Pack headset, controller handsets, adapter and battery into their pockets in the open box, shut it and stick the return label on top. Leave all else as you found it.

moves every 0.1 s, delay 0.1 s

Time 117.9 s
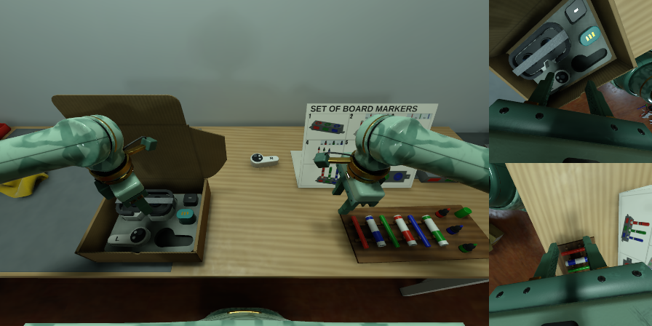C550 R561612311500600500501500600043e623560275 L438612312500600501565501424055e376554274 E500550

L502499499500501499503
hold
L500500500
hold
hold
hold
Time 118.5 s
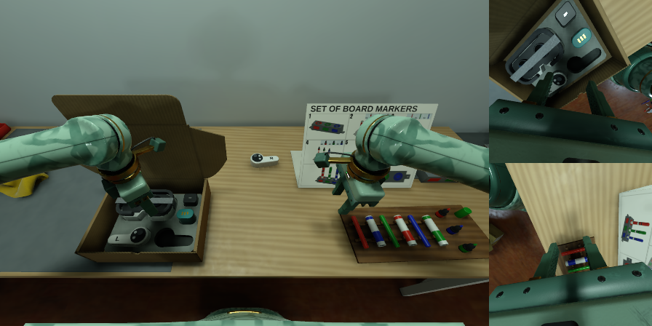C550 R561612311500600500501500600043e624560275 L441612311500600500561500421058e378554276 E500550

B500497497
B501490487
B501479472
L503499500500500501500 B501468458
B501458446
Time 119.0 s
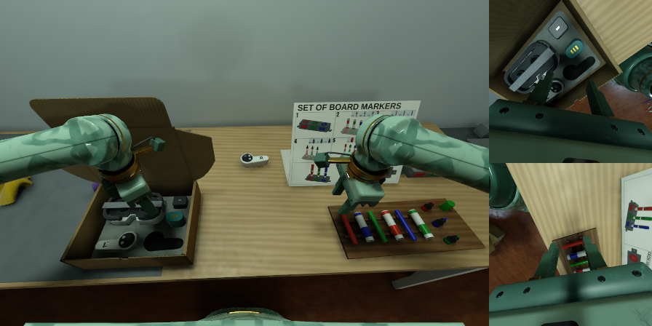C550 R562612311501600500501500600043e622560277 L442612311501600500561499421058e376554274 E500550

B502452437
B501448431
B501445427
B501444428
B501447431
